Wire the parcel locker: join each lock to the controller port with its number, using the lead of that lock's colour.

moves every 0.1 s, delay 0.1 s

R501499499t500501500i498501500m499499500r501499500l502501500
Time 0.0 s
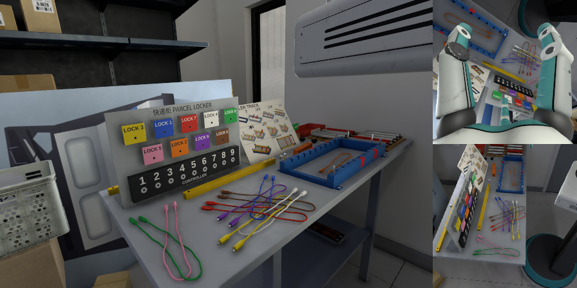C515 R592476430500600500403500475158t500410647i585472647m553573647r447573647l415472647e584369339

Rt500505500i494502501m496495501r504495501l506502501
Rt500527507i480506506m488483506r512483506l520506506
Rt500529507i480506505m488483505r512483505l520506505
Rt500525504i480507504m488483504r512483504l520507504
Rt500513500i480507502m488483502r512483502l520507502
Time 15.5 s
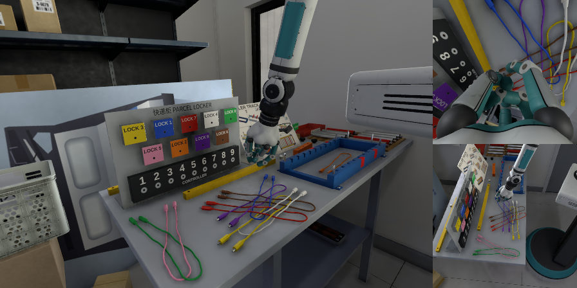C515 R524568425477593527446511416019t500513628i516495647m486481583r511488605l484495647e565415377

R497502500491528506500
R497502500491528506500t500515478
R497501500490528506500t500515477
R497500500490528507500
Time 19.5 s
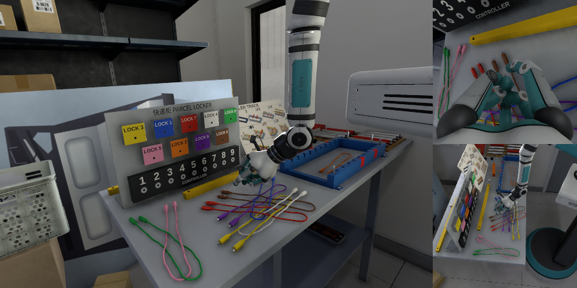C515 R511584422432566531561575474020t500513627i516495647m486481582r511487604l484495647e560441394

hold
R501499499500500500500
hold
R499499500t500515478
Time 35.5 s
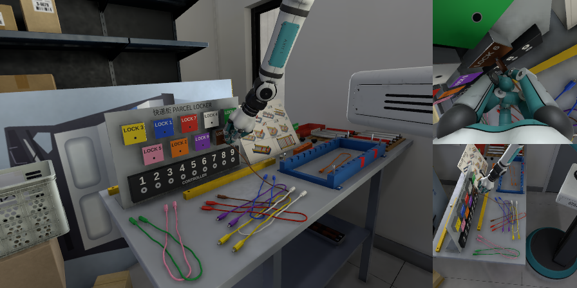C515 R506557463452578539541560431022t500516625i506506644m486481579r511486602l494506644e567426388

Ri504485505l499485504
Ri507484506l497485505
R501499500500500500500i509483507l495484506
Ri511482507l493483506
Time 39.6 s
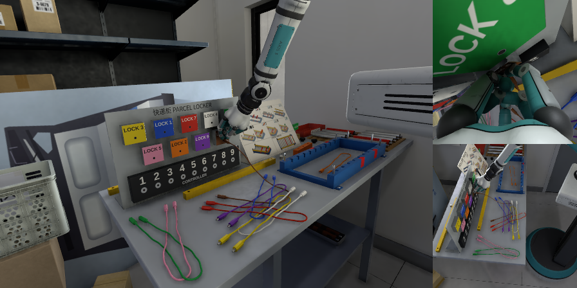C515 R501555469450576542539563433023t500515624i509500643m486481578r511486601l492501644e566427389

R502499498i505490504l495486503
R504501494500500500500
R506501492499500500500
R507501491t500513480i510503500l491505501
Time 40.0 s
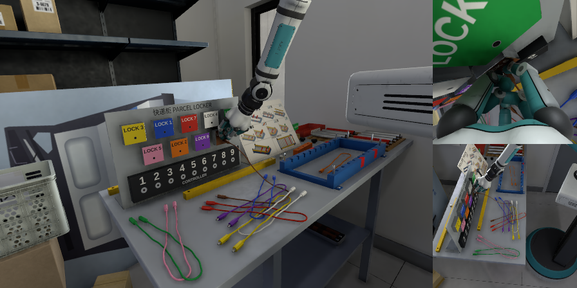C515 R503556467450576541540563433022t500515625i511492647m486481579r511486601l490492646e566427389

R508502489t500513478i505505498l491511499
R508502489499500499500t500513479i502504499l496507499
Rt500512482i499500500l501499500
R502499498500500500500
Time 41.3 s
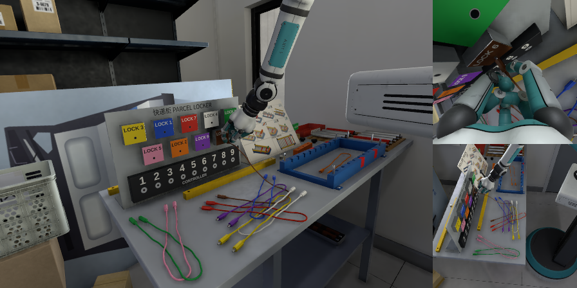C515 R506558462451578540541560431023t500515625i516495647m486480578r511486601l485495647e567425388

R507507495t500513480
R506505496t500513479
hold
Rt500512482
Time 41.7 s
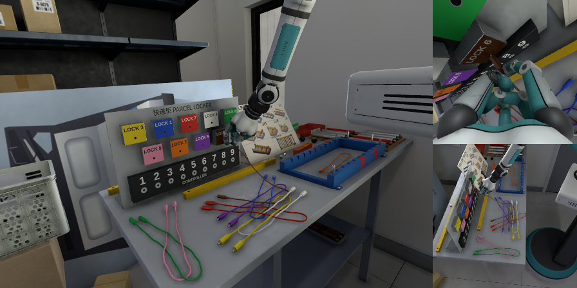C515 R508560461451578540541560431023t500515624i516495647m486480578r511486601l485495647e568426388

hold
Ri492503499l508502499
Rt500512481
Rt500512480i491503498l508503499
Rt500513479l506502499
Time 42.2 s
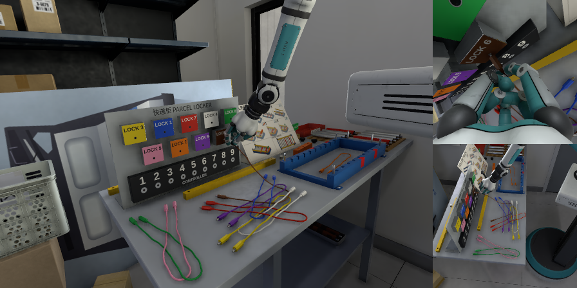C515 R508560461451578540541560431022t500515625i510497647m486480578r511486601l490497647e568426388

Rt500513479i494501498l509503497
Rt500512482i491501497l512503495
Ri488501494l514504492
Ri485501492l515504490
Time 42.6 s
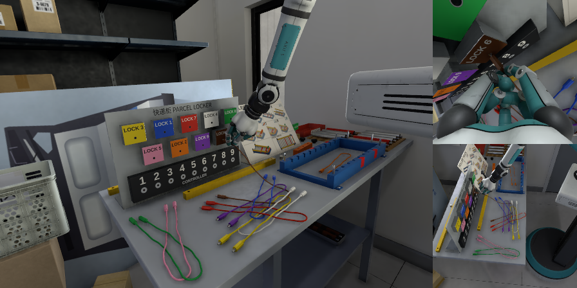C515 R508560461451578540541560431023t500515624i509498648m486480578r511485601l492498648e568426388

Ri484500490l514503491
Rt500512480i484499490l513502492
hold
hold
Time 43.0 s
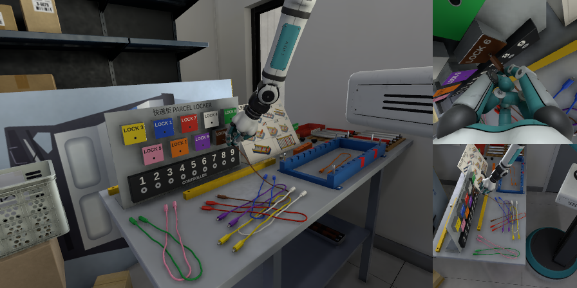C515 R508560461451578540541560431023t500515624i509499647m486480578r511485601l492499647e568426388

hold
hold
R500499500
hold
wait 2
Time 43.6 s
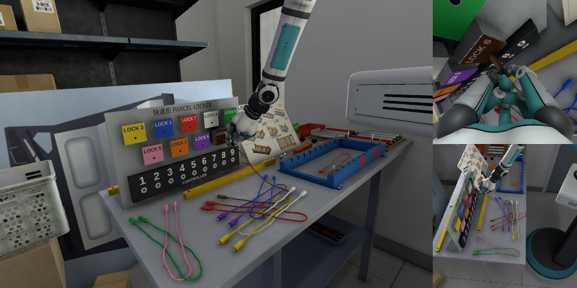C515 R508560461452578540541560431022t500515625i509499647m486480578r511485601l492499647e567426388

R499496501
R497493503
R495491505
R495491506
R495493507
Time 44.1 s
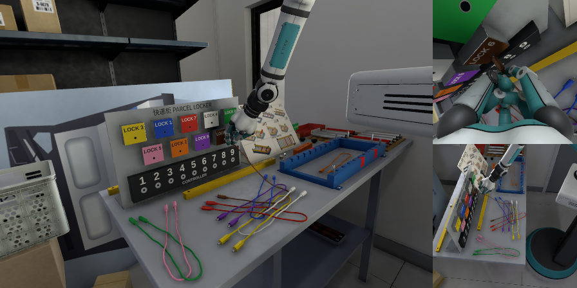C515 R507559461452578539541560431023t500515624i509502646m486480578r511485601l492502646e567425388

R495495507
R494496508
R493496509t500513479i494488500l504488500
R493495510t500513477i494488500l504487499
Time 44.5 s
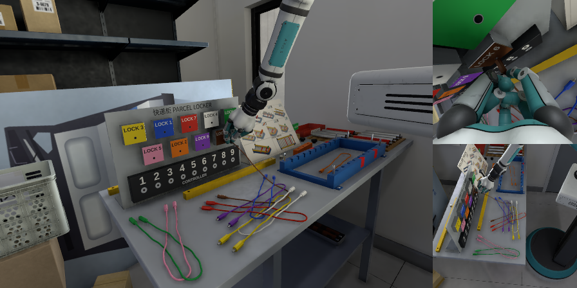C515 R506557463452578539541560431023t500515625i509507645m486480578r511485601l492506645e567425388

R494495511t500513478i494488500l504487499
R493495512t500512481i493488499
R493496511l507488498
Rl509489499
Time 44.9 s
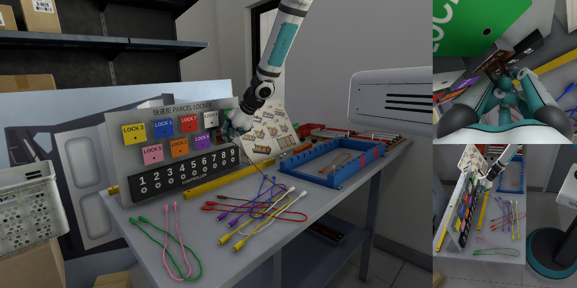C515 R504557465452579539541559431023t500515624i508506645m486480578r511485600l490506645e567426388

hold
hold
R493496510502501502500
R493496511
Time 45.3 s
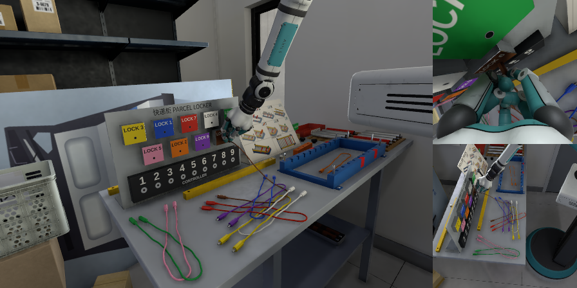C515 R504556465452579539541559431023t500515624i509507645m486480578r511485600l491507645e567426388

R496497506
R500499500501500501500
R503501497
R504501496
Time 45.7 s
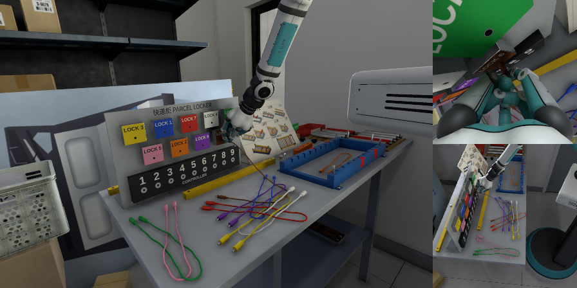C515 R505557464452578539541560431023t500515624i510504646m486480578r511485600l491503646e567426388

R505502495
R506504495t500513479i494496497l505497497
R505503496t500513477i491499494l508499495
Rt500513478i490502493l511503493
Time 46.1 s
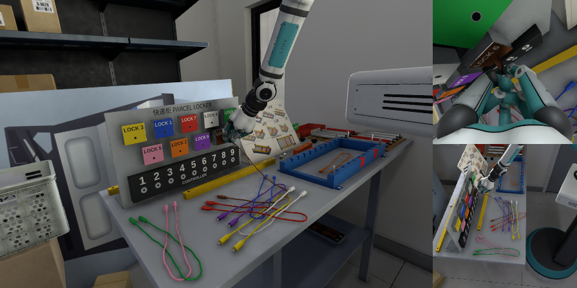C515 R506558462451578540540561431023t500515624i509495648m486480578r511485600l490495648e567425388

Rt500512481i487505491l514507490
Ri485509490l515509489
Rt500508490i500502498l506504495
Rt500512481i508497501l500501498
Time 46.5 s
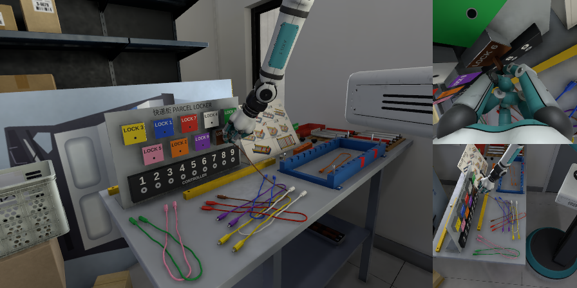C515 R506558462451577540540561432023t500515624i508496646m486480578r511485600l491496647e567425388

Rt500513479i507495500l496497499
Ri507493500l493494500
Rt500513477i503497500l491493502
Rt500513478i501501500l496498502
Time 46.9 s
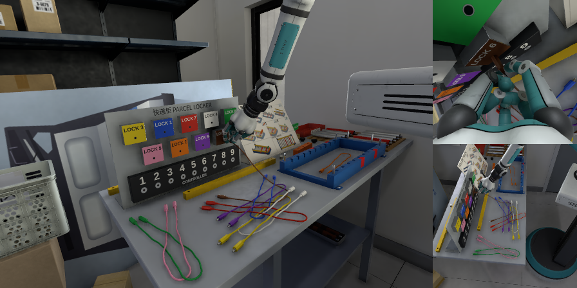C515 R507559462451578540540561431023t500515624i515492646m486480578r511485600l488494645e567425388

Rt500512481i499504500l500502501
Rt500512482l502504500
hold
hold
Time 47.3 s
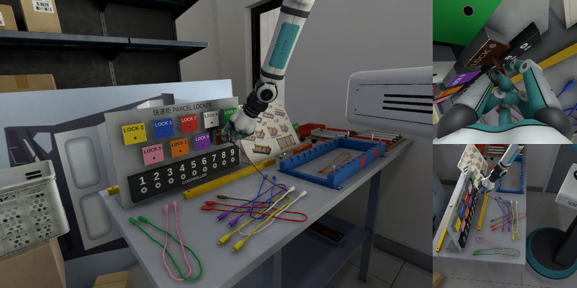C515 R507559462451578540540561431023t500515624i516494646m486480578r511485600l484493647e567425388

R507489490t500512480l500501500
R512480481t500513478
R511479473501497501500t500513479
R507486467501493502500t500512482
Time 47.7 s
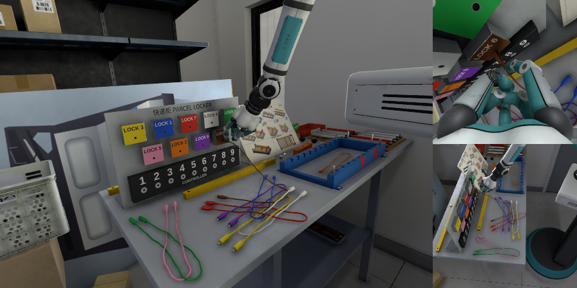C515 R510553457451577540540561432023t500515623i515494646m486480578r511485600l485495647e570418383

R503502462502490502500
R500517458503487502500
R498527454505485503500
R497530452508484503500t500512480
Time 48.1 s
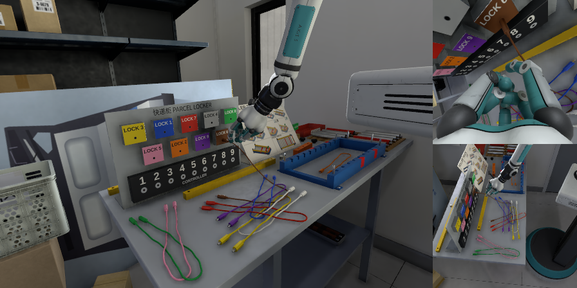C515 R511556439442574534549565442023t500515625i515494646m486480578r511485600l485495647e569418383

R498532451510485502500t500513479
R498532454510486502500
R497533463509488501500t500512482
R496533474508490500500
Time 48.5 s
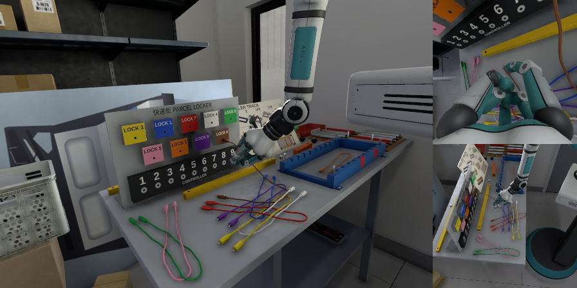C515 R510569421434568531557573461023t500516623i515494646m486480578r511485600l485495647e563426386

R495529486505494500500
R496523495503497500500
R498512499t500512480
Rt500513479
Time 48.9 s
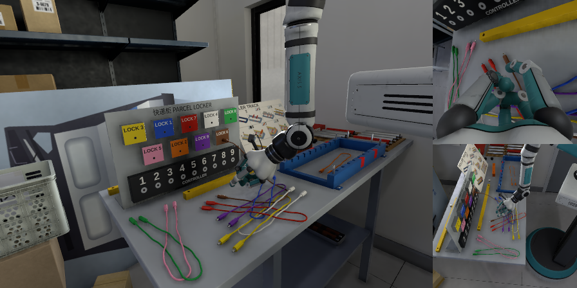C515 R508582414431566530560575474023t500515625i515494646m486480578r511485600l485495647e556439389

R501499499
Rt500512482
R499500500
R491506505
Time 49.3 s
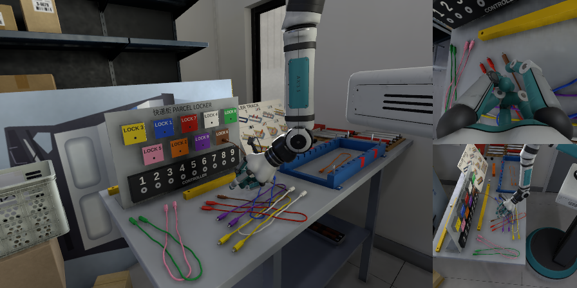C515 R507583414431566530560576474023t500516624i515494646m486480578r511485600l485495647e555440390

R482513509500499500500
R479518510t500512480
R481520509t500513479
R487517505
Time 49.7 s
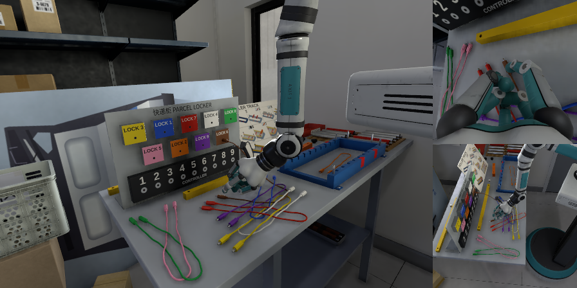C515 R499590417430566529561575475023t500515624i515494646m486480578r511485600l485495647e551449390

R495513502t500512482
R499507501
hold
Rt500512481
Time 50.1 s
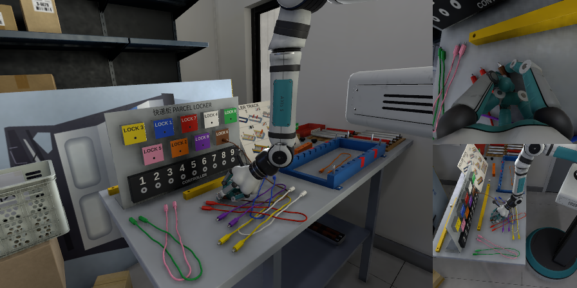C515 R496595418430566529561575475023t500516623i515494646m486480578r511485600l485495647e549453390

hold
Rt500512479i492503499l508503499
Ri488505495l514504494
Rt500512482i487505493l514505492
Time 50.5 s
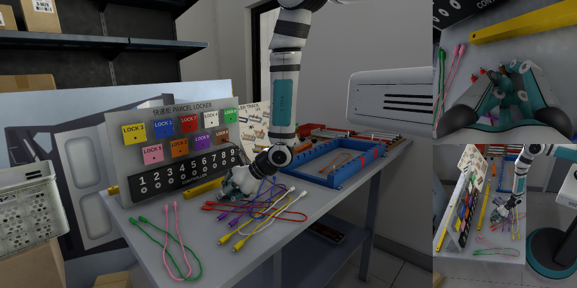C515 R496595419431566529561575474023t500515623i514495646m486480578r511485600l486495647e549453390

Ri484506490l517505489
Ri484505490
Rt500512481l516504490
hold
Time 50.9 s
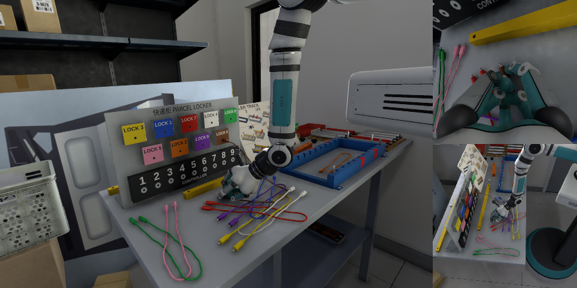C515 R496595419430566529561575475023t500516623i512497646m486480577r511485600l489497646e549453390

Rt500512479
Rt500512480
hold
hold
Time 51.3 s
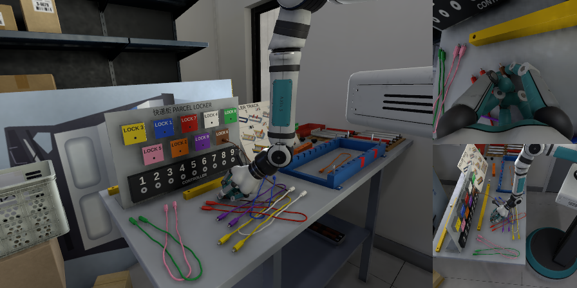C515 R496595419430566529560575475023t500516622i512497646m486480577r511485599l489497646e549453390

R502499498
R500491499
R498480502
R497469506498503501500
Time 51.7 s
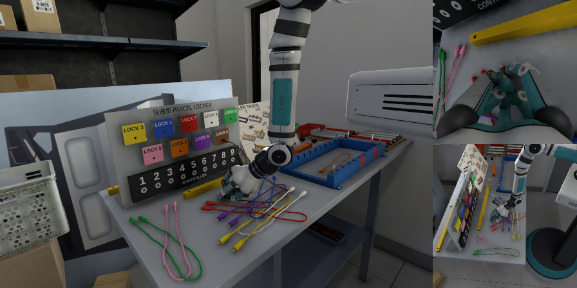C515 R496593419431566529561575474023t500515623i512499646m486480577r511485599l489499646e549451389

R498464511494507501500
R501467518490513500500
R503472525487518500500
R502483528487520500500
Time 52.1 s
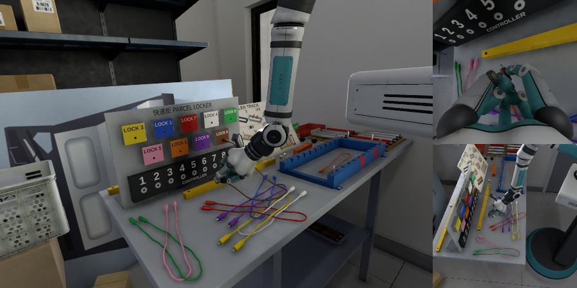C515 R495580424434568531557573461023t500516623i512500646m486480577r511485600l489499646e553438386

R499494529488519500500
R492505530489517500500
R487512529491514501500
R487513522495509501500
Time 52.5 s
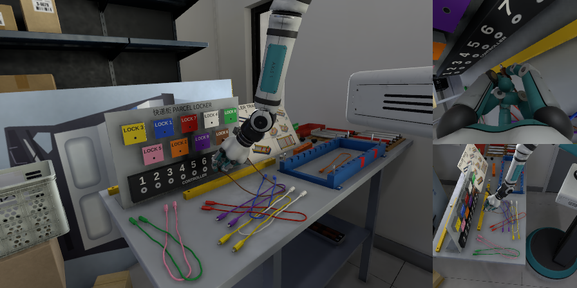C515 R493577437444575535542562434023t500515623i512500646m486480577r511485600l489499646e554436386

R490510515
R495504508
hold
hold
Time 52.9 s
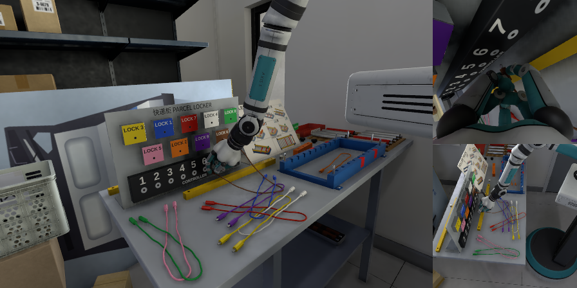C515 R488582445446576536536559428023t500516623i512500646m486480577r511485600l489499646e552443388

hold
hold
hold
hold
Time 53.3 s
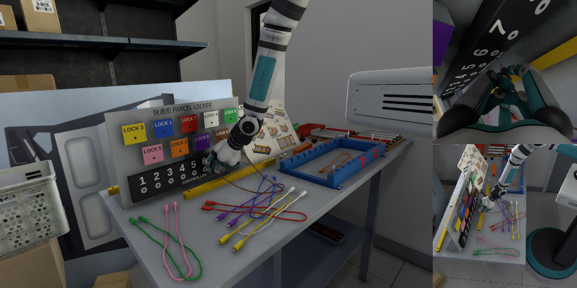C515 R488582445446576536536559428023t500516622i512500646m486480577r511485600l489499646e552443388

R497499504
R494500508
R493501509
R494500509
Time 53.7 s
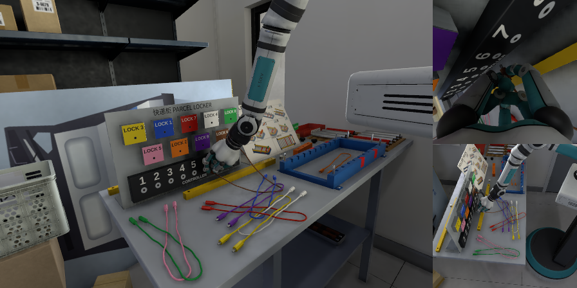C515 R486582447446576536536560428023t500515623i512500646m486480577r511485600l489499646e552444388

R495499507
R497499505
R498499503
R499498502
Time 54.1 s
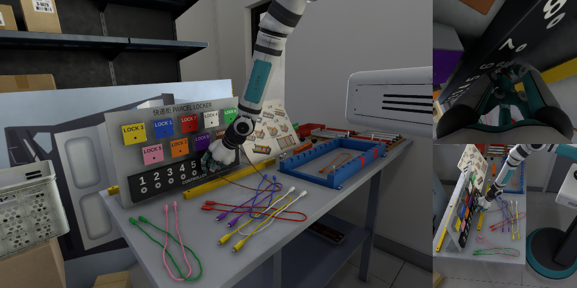C515 R484583450446576536536559428023t500516622i512500646m486480577r511485600l489500645e551446389

hold
R500498501
hold
hold
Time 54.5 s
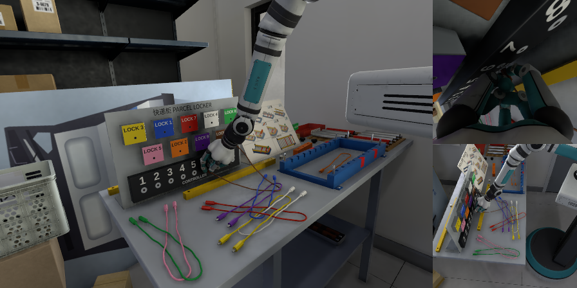C515 R483583451446576536536559428023t500515623i513501646m486480577r511485599l489501645e551447389

R501498502
R501499504
R501498504
R500497502
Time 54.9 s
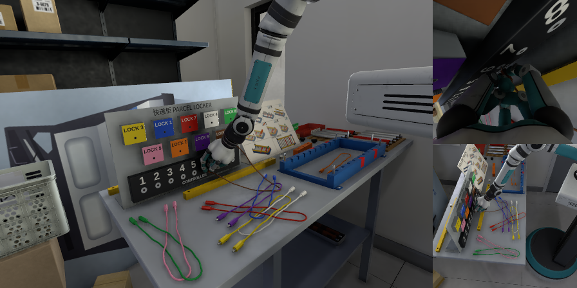C515 R483583451446576536536559428023t500516623i513501646m486480577r511485600l489503645e551447389

R497497500
R495497498
R496498499
R498499500
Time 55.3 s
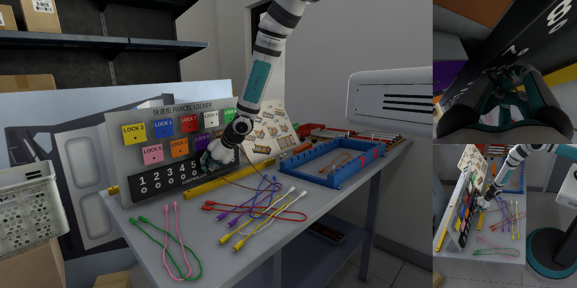C515 R483582451446576536536559428023t500515623i513503645m486480577r511485599l490503644e551447389

R500498502
R500496504
R500497504
R500500503
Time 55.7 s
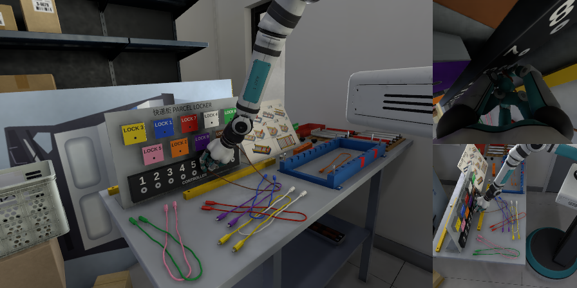C515 R482582452446576536536559428023t500516623i513504645m486480577r511485599l490503644e551447389

hold
hold
R499498501
R499497501
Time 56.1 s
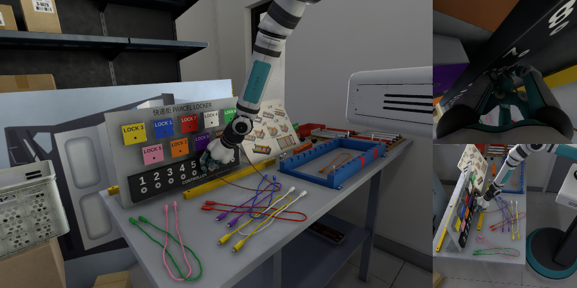C515 R482582452446576536536559428023t500516622i513504645m486480577r511485599l490504644e551447389

hold
hold
hold
R499496502
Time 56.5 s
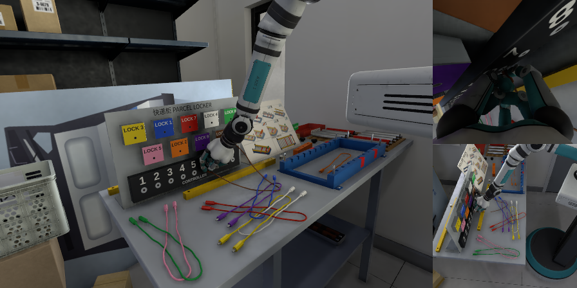C515 R482582452446576536536559428023t500516623i513504645m486480577r511485599l490504644e551447389

R498495503
hold
R498497502
R498500502
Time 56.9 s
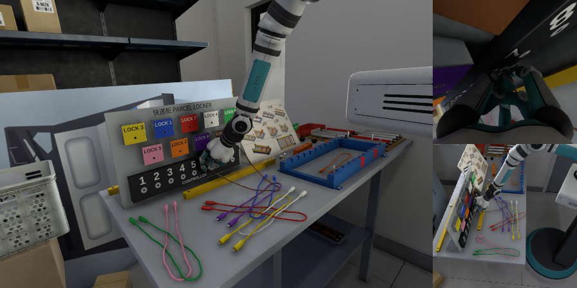C515 R482582452446577535537559428023t500516622i513505645m486480577r511485599l490504644e551447389

R498502502
hold
R499499502
R499498502
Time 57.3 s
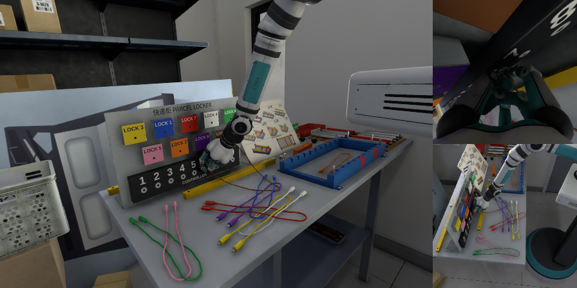C515 R482583452446576535536559428023t500515623i513505645m486480577r511485599l490504644e551448389

R499496502
hold
hold
hold
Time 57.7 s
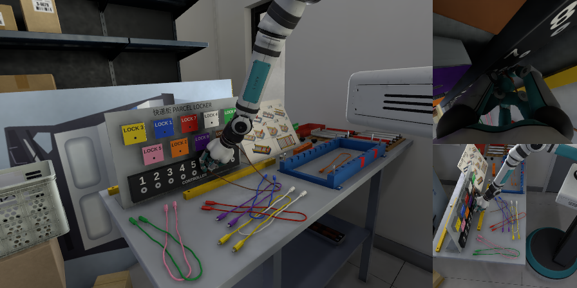C515 R482582452446576535536559428023t500516623i513505645m486480577r511485599l490504644e551447389

Rt500512481i508497500l492497500
Rt500512480
Rt500513479i508497500l492497500
Ri506497501l491497502
Rt500517475i500499501l496498502
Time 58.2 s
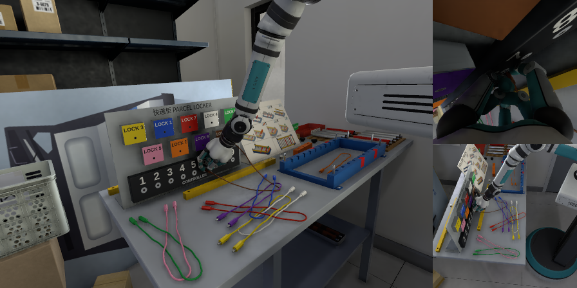C515 R481582453446576536536559428023t500516622i519502645m486480577r511485599l484502643e551447389

Ri498500500l499499501
Ri497500500l502499501
Rl503499501
hold
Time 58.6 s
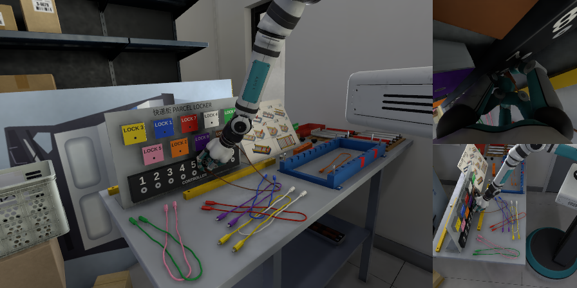C515 R481582453446576536536559428023t500516624i520501645m486480577r511485600l481500645e551447389

Ri499500500
hold
R501499500l500498499
R502499499l499497499
R505500495l498497499
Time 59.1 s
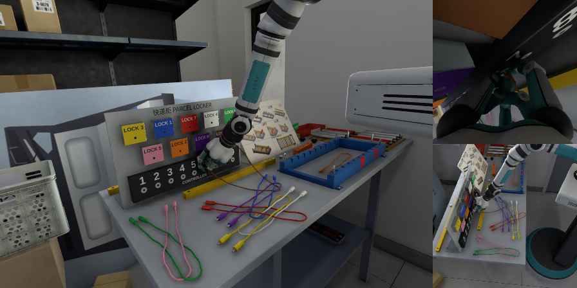C515 R481582453446576536536559428024t500517624i518501645m486481578r511486600l483500645e551447389

R508502490l498499500
R510502487i499497501l500499501
R509502487i498496501l502498502
R509502488i498496501l503498502
